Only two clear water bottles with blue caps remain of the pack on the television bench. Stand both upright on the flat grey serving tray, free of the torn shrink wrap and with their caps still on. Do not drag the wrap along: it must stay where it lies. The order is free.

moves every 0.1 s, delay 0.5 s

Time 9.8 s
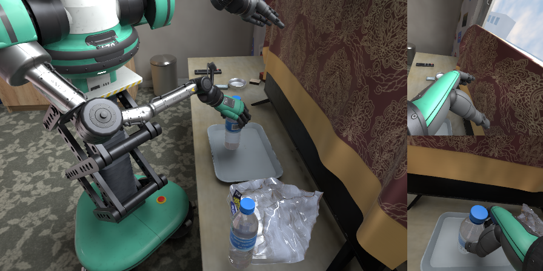C536 R527635466510589545598500478053t516513624i521583625m503580625r487573621l473577609e437588389 L558554484585552497496500400096t515512623i521394624m504394625r487393622l472396602e496490528

Rt499539489r500496500
hold
R499511496t499523496i498484498m500495500r500499500
Rt500502500i500498500m500499500r500503500
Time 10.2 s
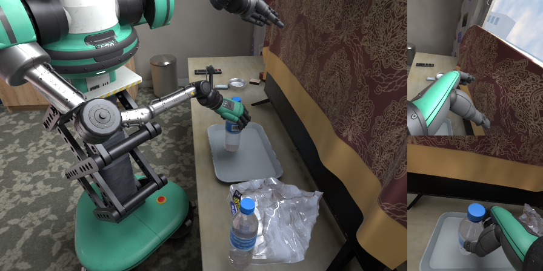C536 R527636467512588546598498478053t519513624i522583625m505580625r487574621l473577609e436589390 L558554484585552497496500400096t515512623i521394624m504394625r487393622l472396602e496490528

Rt500499500i500501500m500501500r500504500l500501500
Rt499499500i500501500m500502500r500504500l500502500
Rt499499500i500502500m500503500r500504500l500503500
Rt499498500i500502500m500503500r500504500l500504500
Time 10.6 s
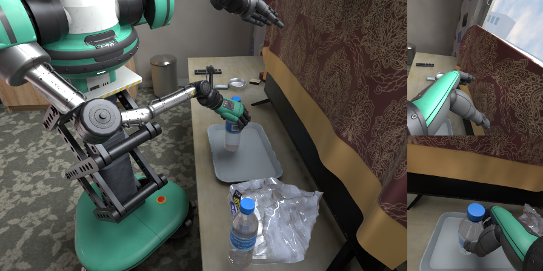C536 R527636467512588546598498478053t519513624i522583625m504580625r487571621l473577609e436589390 L558554484585552497496500400096t515512623i521394624m504394625r487393622l472396602e496490528

Rt498491499i500507500m500508500r500512500l500511500
Rt496489499i499509500m500509500r500513500l500512499
Rt497493500i499506500m500506500r500511500
Rt498499500i499500500
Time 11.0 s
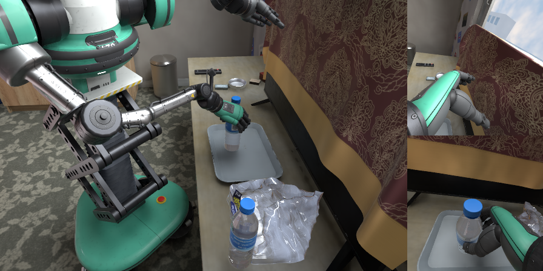C536 R527639466511589545598500478059t520510624i522585625m504582625r487576621l473579609e436590390 L558555484585552497496500400096t515512623i521394624m504394625r487393622l472396602e496490528

R499497499t499498501i500503500m500505501r500507500l500506498
R499493498t499495500i500506500m500508500r500508500l500507497
R499486494i500505500
R498476489l500502499
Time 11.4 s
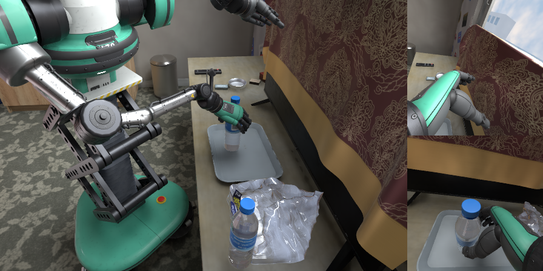C536 R527639466511589545597500478077t516500624i521594626m504590625r487589621l473591608e436589390 L558554484585552497496500400096t515512623i521394624m504394625r487393622l472396602e496490528

R497466485e502490477
R496457481501499500500e507479468
R495452478501499499500e507474465
R495450477e507468464
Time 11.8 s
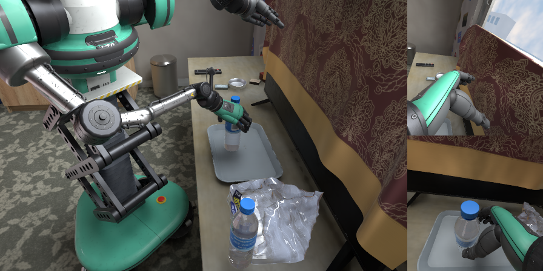C536 R527636465511589545597500478086t515497624i521599626m504597625r487598622l473597606e436589389 L558554484585552497496500400096t515512623i521394624m504394625r487393622l472396602e496490528

R494455474500501500500t500496500i500504500m500504501r500505500l499505498e503471467
R493464469500503500500t500495500i500505500m500505501r500506500e495481470
R492476462501508500500m500504500e487491473
R491488457501513501500
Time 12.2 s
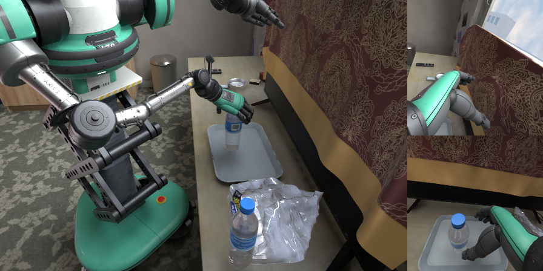C536 R525619457511588546598499478088t515496624i521599626m504598625r487598621l473597606e437582377 L558554484585552497496500400096t515512623i521394624m504394625r487393622l472396602e496490528

R491496452500517501500
R491501449500519500500
R491501447500519500500e475503479
R490502447501519501500e475501480
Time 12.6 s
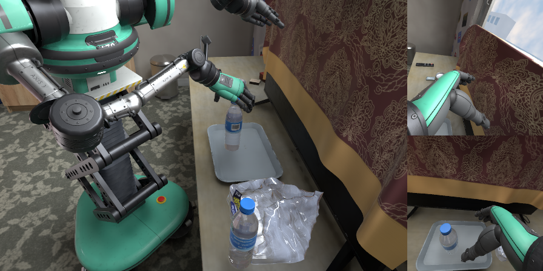C536 R522604444515588545596498472096t515491624i521603625m504603626r487604622l472602604e435574364 L558555484585552497496500400096t515512623i521394624m504394625r487393622l472396602e496490528

R490502447500519500500e476500482
R490502447500519500500e476500485
R490502447500519501500e477500486
R490501447500519501500e478499488
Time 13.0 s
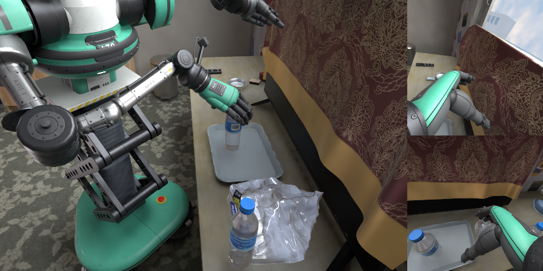C536 R518603423526588541586498449096t515491624i521603625m504603625r487604622l472602604e425575355 L558554484585552497496500400096t515512623i521394624m504394625r487393622l472396602e496490528

R490502448500519500500e479499489
R491501448500519500500e481497490
R491502448500519500500e483497492
R491501448500519500500e484497493
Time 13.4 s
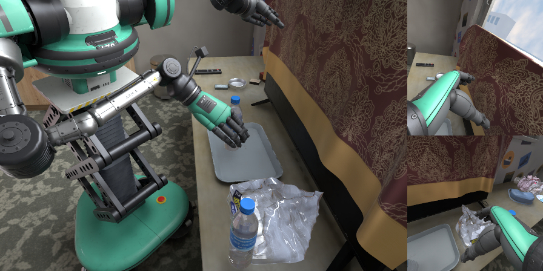C536 R515604400536587533569499427096t515491624i521603625m504603625r487604622l472602604e415575348 L558554484585552497496500400096t515512623i521394624m504394625r487393622l472396602e496490528

R491502448500519500500e486497494
R491501448500519500500e488497494
R492501454500517500500e491497496
R495503465500514501500
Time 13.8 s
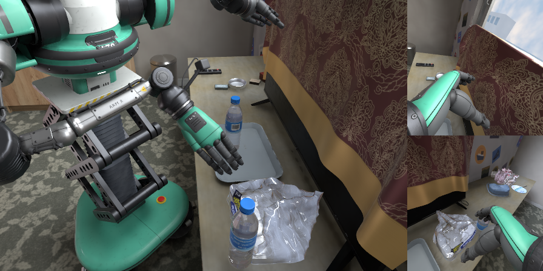C536 R511604378543587522546500411096t515491624i521603625m504603625r487604622l472602604e406574344 L558554484585552497496500400096t515512623i521394624m504394625r487393622l472396602e496490528

R499505478500509500500
R502508489
R503508496499501500500
hold
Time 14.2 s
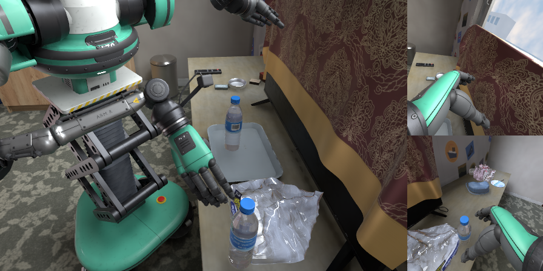C536 R507605356548587510521500402096t515491624i521603625m504603625r487604622l472602604e401573341 L558554484585552497496500400096t515512623i521394624m504394625r487393622l472396602e496490528

hold
hold
hold
R502503501t500501500i500499500m500499500r500498500
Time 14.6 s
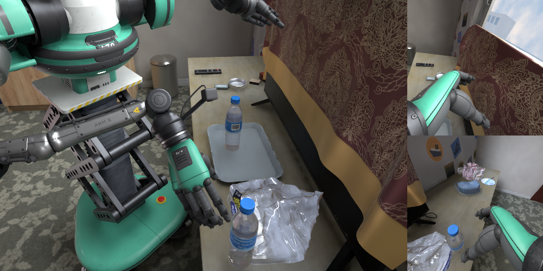C536 R507608350548587506513500401096t515491624i521603625m504603625r487604622l472602604e401574342 L558554484585552497496500400096t515512623i521394624m504394625r487393622l472396602e496490528

R505508501t500504500i500495500m500497500r500497500
R509516501t500506500i500493500m500495500r500495500l500496502
R512523502t500506500i500494500m500495500r500495500l501494503
R515530503t500506500i500495500m500495500r500495500l501494503e513508509
R517534503m500495500r500495500l500499500
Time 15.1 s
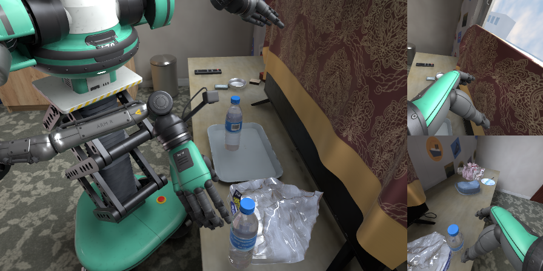C536 R508608350548587506513500401096t515491624i521603625m504603625r487604622l472602604e401574342 L558554484585552497496500400096t515512623i521394624m504394625r487393622l472396602e496490528

R519534502500501500500t500509501i500494501m500497500l500498501
R518534503t500501500i500499500m500498500
R516530503500500500500t500499500i500501500
R513527503
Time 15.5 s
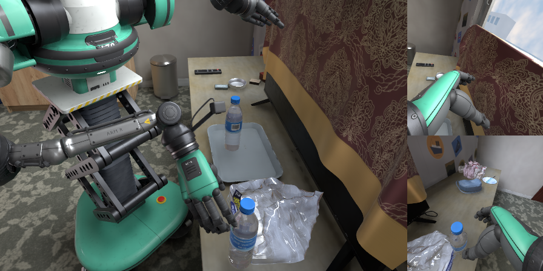C536 R513618351548587506513500401083t515498624i521595625m504597625r487598621l472597606e405577345 L558554484585552497496500400096t515512623i521394624m504394625r487393622l472396602e496490528

R510519502e511503508
R506511501
R503504500
hold
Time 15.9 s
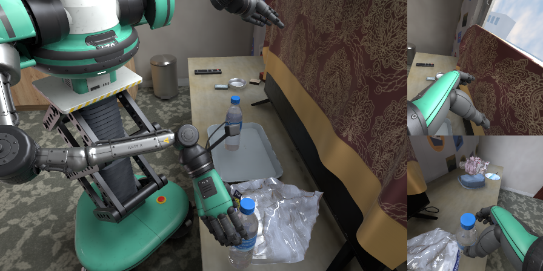C536 R520632352548588506512500401076t515502624i521592625m504594625r487594621l473595607e412582351 L558554484585552497496500400096t515512623i521394624m504394625r487393622l472396602e496490528

hold
Rt500503500i500497500m500497500r500497500l500498501
Rt500505500i500495500m500495500r500495500l500496502
Rt500505500i500495500m500495500r500495500
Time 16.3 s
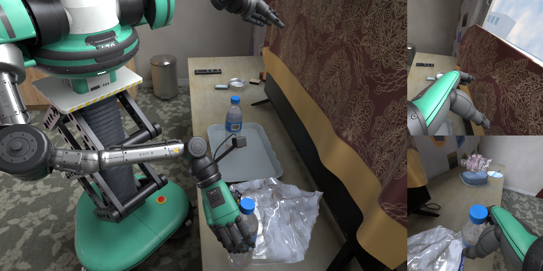C536 R524638352548588506512500401078t515501624i521593625m504594625r487594621l473595607e415583354 L558554484585552497496500400096t515512623i521394624m504394625r487393622l472396602e496490528

Rt500505500i500495500m500495500r500495500l500496501
Rt500505500i500495500m500495500r500495500l500494501
Rt500505500i500495500m500495500r500495500l500494500
Rt500504500i500495500m500495500r500495500l500495500
Rt500504500i500499500m500495500r500495500l500495500
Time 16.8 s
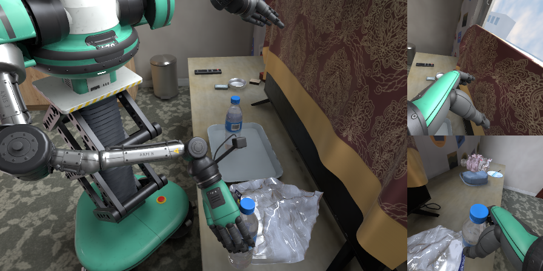C536 R524638352548587506512500401070t515505624i521589625m504590625r487590621l473591608e415583354 L558554484585552497496500400096t515512623i521394624m504394625r487393622l472396602e496490528

Rt500506500i500497500m500499500r500495500
Rt501523497i499489499m500495499l500498500
Rt503537492i499480498m500491499
Rt503541489i499477497m500488498
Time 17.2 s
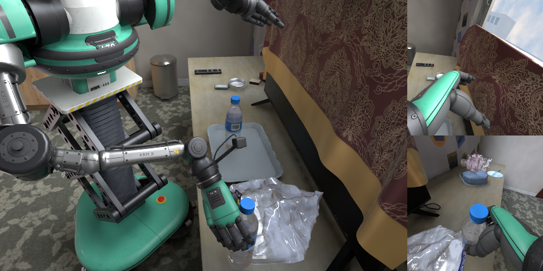C536 R524638352548587506512500401060t515510624i521584625m504584625r487584621l473584609e415583354 L558554484585552497496500400096t515512623i521394624m504394625r487393622l472396602e496490528

Rt504541488i499475496m500485497r500499500
R500496499i499474496m500484497r500497500l500497500
R500491499t503539488
R500482500i499473495
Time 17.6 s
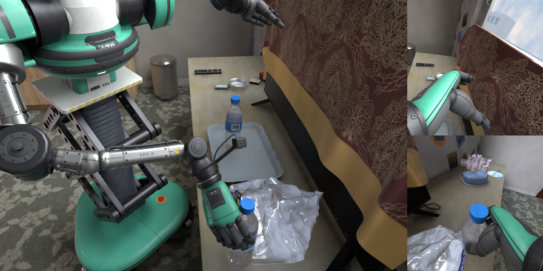C536 R524638352548587506513500401056t515513624i521584625m504584625r487579621l473581609e415583354 L558554484585552497496500400096t515512623i521394624m504394625r487393622l472396602e496490528

R500474501t503540488r501495499
R499469500
R500470500
R500477500e502491495
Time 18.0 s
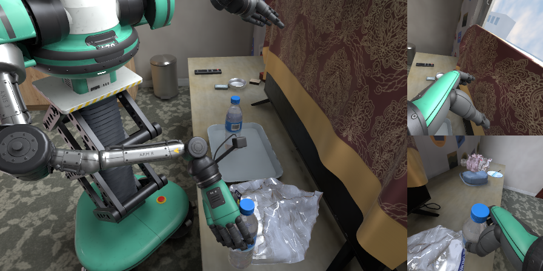C536 R523637352548588506512500401055t515514624i521584625m503584625r487578622l473579609e415583354 L558555484585552497496500400096t515512623i521394624m504394625r487393622l472396602e496490528

R500486500e502493496
R500493500
hold
hold
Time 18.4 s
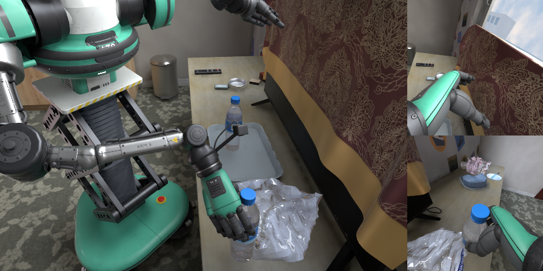C536 R523626352548587506512500401055t515514625i521583625m503584625r488577621l473578609e414580351 L558554484585552497496500400096t515512623i521394624m504394625r487393622l472396602e496490528

hold
hold
hold
hold
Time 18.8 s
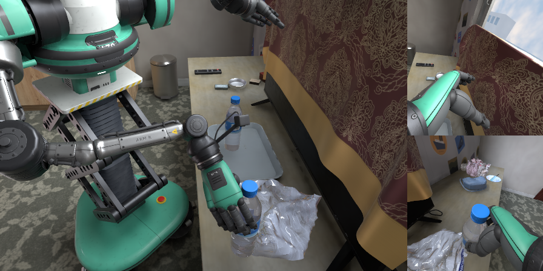C536 R524623352548588506512500401055t515514625i521583625m503584625r488577621l473578609e415579350 L558555484585552497496500400096t515512623i521394624m504394625r487393622l472396602e496490528

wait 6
L500500500499500499500
L500503499496499499500
L501507497491498499500
L502510495486496498500e506509505
L503514493480495497500e507512506
Rt502540488i500474496m502484497r500496500 L503518490475493497500e508516508
L502521487470491498500e510522510
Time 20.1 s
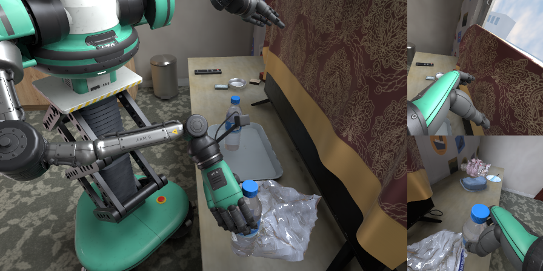C536 R524623352548588506512500401055t515514625i521583625m503584625r488577621l473578609e415579350 L558555483586551496497498400096t515512623i521394624m504394625r487393622l472396602e496491528

L502525485466488498500e512526511
L502527482462484499500e512529512
L499530480459481501500e512533511
L497531476457478503500e511536512
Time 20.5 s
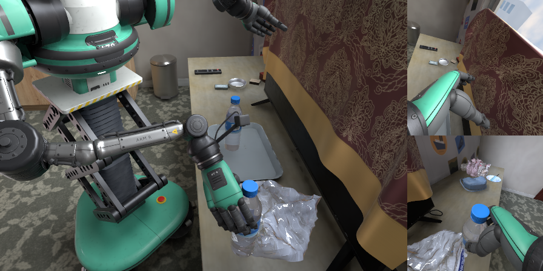C536 R524623352548588506513500401055t515514624i521583625m504584625r488577621l473578609e415578350 L560561480588546489504471405096t515512623i521394624m504394625r487393622l472396602e500496531

R499497500 L495532473455475505500e511540508
L492533469455472508500e511542506
L489532466455470511500
L486531463456468515500
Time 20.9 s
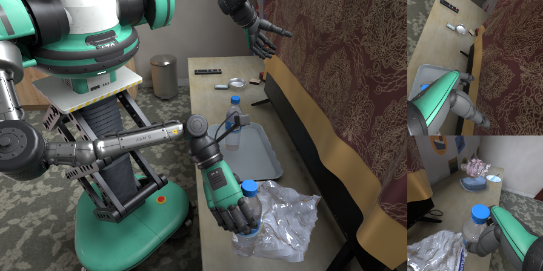C536 R524623352548588506513500401055t514514624i522583626m505584626r487577622l473578609e415579350 L560572473591539487522426436096t515512623i521394624m504394625r487393622l472396602e505508535

L484528459457468518500
L482524457459467521500
L480518455461468524500
L479514455464470526500e500539494
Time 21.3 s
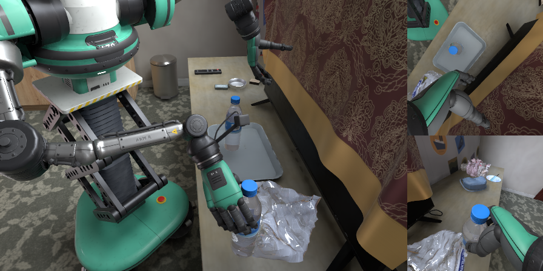C536 R524623352548588506512500401055t514514624i522583626m505584626r487577622l473578609e415578350 L557586461590544499544410506096t515512623i521394624m504394625r487393622l472396602e510526538

Rt504541487 L480509456467472527500e499535492
L481504458470474528500e498533491
L482500461474477528500e497531492
L483498465477480526500e497528490
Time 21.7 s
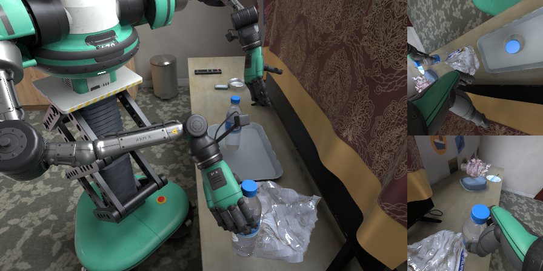C536 R524623352548588506512500401055t514514624i522583626m505584626r487577622l473578609e415578350 L549598443570571506545449573096t515512623i521394624m504394625r487393622l472396602e511546537

L486496469480483523500e496524491
L489495475483486520500e496520492
L491494480487489517500e496516493
L493495486491492513500e497512495
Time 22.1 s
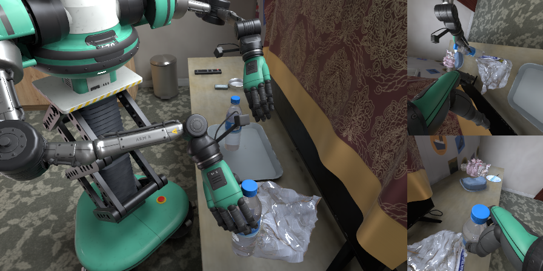C536 R524623352548588506512500401055t514514624i522583626m505584626r487577622l473578609e415578350 L539602425536593492521500598096t515512623i521394624m504394625r487393622l472396602e511560533

L495496491494495508500
L497499496497498504500
Rt505541487i498475495
hold
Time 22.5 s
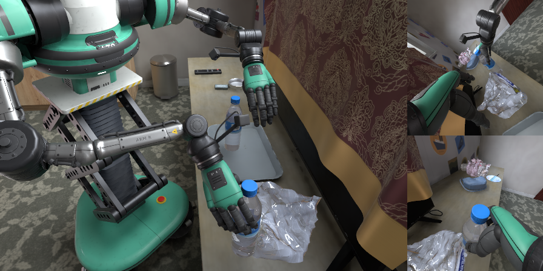C536 R524623352548588506512500401055t514513624i522583626m505584626r487577622l473578609e415579350 L533600413510596474495526596096t515512623i521394624m504394625r487393622l472396602e509569530

hold
hold
hold
L499499501
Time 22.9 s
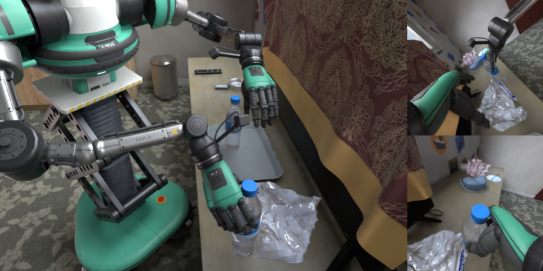C536 R524623352548588506512500401055t515514624i522583626m505584626r487577622l473578609e415579350 L532599410504595470488531594096t515512623i521394624m504394625r487393622l472396602e508571529

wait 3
R499502500 L500502497500499500500t500495501i500505501m500506500r500506500l500504502
R499507500 L502507493t500489501i500511501m500511500r500511500l500508504
R499512501 L504515487500498500500t500492501i500512501m500512500r500512500l500508504
R500514501 L506523481501497500500t500494500i500505500m500505500r500505500
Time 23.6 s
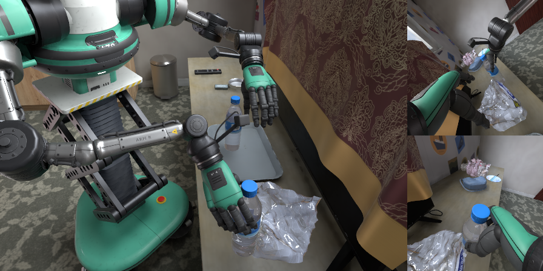C536 R524623352548588506512500401055t516513624i521583625m505583626r487576622l473578609e415579350 L532599410504595470488531594096t515512623i521394624m504394625r487393622l472396602e508571529

R500516501 L507531474501496500500t500497500r500504500l501504502
R499516500 L509536469501495500500t500488501i500505500m500502500
R499515500 L509538467501494500500t500498500i500502500l500501501
R499515500t502541487r500497500 L510539466501494500500t500490500i500504500m500503500r500501500l500501500
R499513501e502502503 L509540466501494500500t500503499i500499500
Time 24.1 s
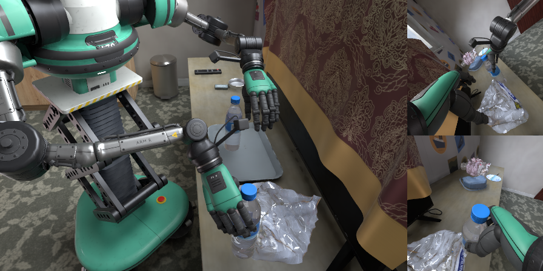C536 R524627352548588506512500401055t516513624i521583625m505583626r487576622l473578609e415580352 L533604406504595470486530594082t515503624i521406626m504405625r488405622l472403606e508578523

R499509500e502500501 L508540466501493499500
R499503500t503541488r500498499 L504540467501495499500t500505500
L500540469501497499500
L497536473
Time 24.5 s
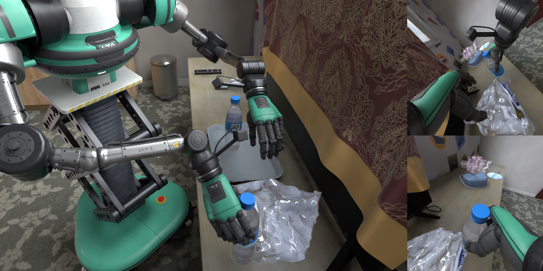C536 R524635352548588506512500401055t516513624i521583625m504583626r487576622l473578609e415583354 L537619393505596473479528594073t515496625i521409626m504407625r488407622l472407608e506589508

Rr500496500 L495529478
L495520485
L497512491
Rt502541488r501500500
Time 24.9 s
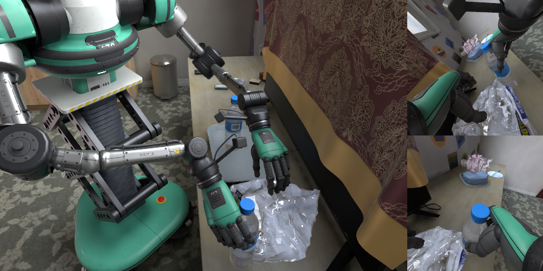C536 R524638352548587506513500401055t516513624i521583625m505583626r487576622l473578609e415583354 L539636379507597475472526593075t515498624i521408626m504408625r488407622l473410609e502596492

L499501499
hold
Rt501541488r500497499 L500500500
hold
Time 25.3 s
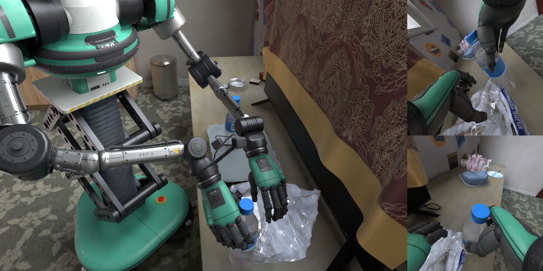C536 R524638352548587506513500401055t516513624i521583625m505583626r487576622l473578609e415583354 L537647371508597475472526592075t515498625i521408626m504408625r488407622l473410609e499598484

L500501500t500497500i500503500m500504500r500504500l499499500
L500504498501500501500t500491500i500504500m500503500
L501509496502500501500t500499500i500501500m500501500r500501500
L501516492503500501500t500494500i500503500m500502500r500501500
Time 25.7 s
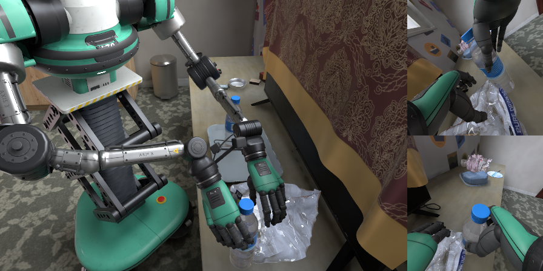C536 R523638352548587506512500401055t516513624i521583625m505583626r487576621l473578609e415583354 L537648370508597475472526592075t515498625i521408626m504408625r488407622l473410609e499598484

L501522490505500502500t500502500i500501500m500501500
L502525489506500502500i500501500
L502524490505499501500
L501520492504499501500
L500515495503500501500
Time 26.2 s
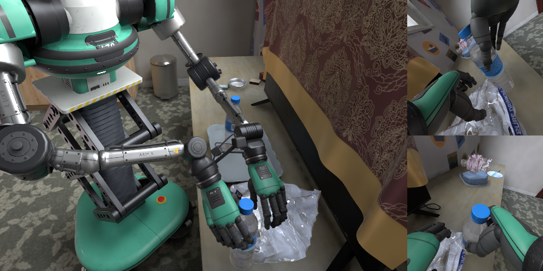C536 R523638352548587506512500401055t516513624i521583625m505583626r487576621l473578609e415583354 L537652369507597478471523593068t515494625i521411626m504411625r488410622l472409609e499598480

L500513498
L500512500
R500501500 L500510500
L500506499
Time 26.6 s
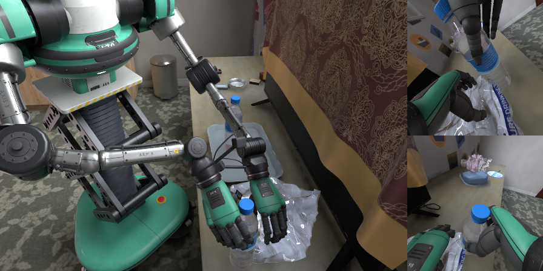C536 R523638352548587506512500401055t516513624i521583625m505583626r487576621l473578609e415583354 L537663365504599485470515594068t515494625i521412626m504412625r488411622l472409609e498596470

hold
L500500500
Lt500499500i500501500m500502500r500502500l500502500
Lt500496500i500504500m500505500r500505500l500505500
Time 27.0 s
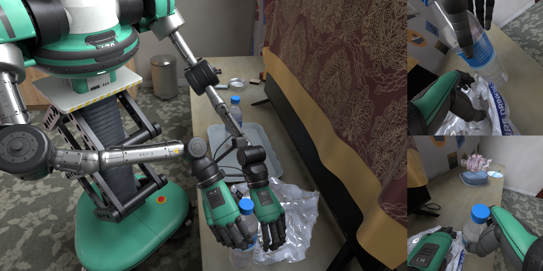C536 R524638352548587506512500401055t516513624i521583625m505583626r487576621l473578609e415583354 L537668364504599486471514595068t515494625i521412626m504412625r488411622l472409609e498596467

Lr500505500l500505500
Lt500496500i500504500m500505500r500505500l500505500
Rt500541488m500485496 Lt500497500i500504500m500505500r500505500l500506500
Lt500496500i500504500m500505500r500505500l500506500
Lt500496500i500505500m500505500r500505500l500506500
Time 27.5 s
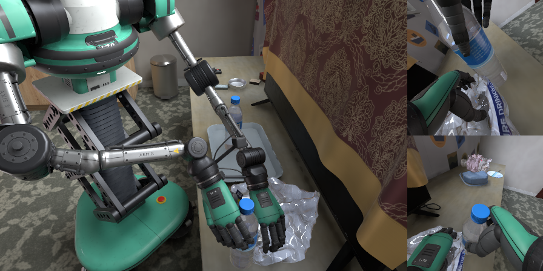C536 R524638352548587506512500401055t516513624i521583625m505583626r487576621l473578609e415583354 L537668364504599486471514595065t515493625i521413626m504413625r488413622l472412609e498596466

L500500500t500496500i500505500m500505500r500505500l500506500
Lt500496500i500505500m500505500r500505500l500506500
Lt500496500i500505500m500505500r500505500l500506500
Lt500496500i500505500m500505500r500505500l500505500
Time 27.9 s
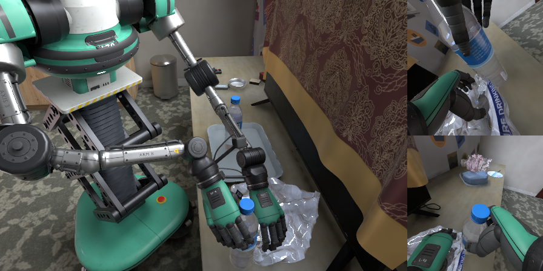C536 R524638352548587506512500401055t515513624i521583625m504583625r487576621l473578609e415583354 L537668364504599486471514595055t515489625i521419626m504420625r488419622l472420609e498596466

Lt500495500i500506500m500505500r500505500l500505500
Lt500495500i500506500m500505500r500505500l500505500
Lt500495500i500506500m500505500r500505500l500505500
Lt500495500i500506500m500505500r500505500l500505500
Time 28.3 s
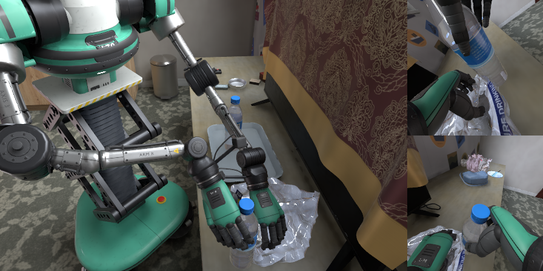C536 R524638352548587506512500401055t515513624i521583625m504583625r487576621l473578609e415583354 L537668364504599486471514595044t515484625i521424626m504426625r488425622l472427609e498596466

Lt500494500i500506500m500505500r500505500l500505500
Lt500494500i500506500m500505500r500505500l500505500
Lt500494500i500507500m500505500r500505500l500505500
Lt500494500i500507500m500505500r500505500l501505500
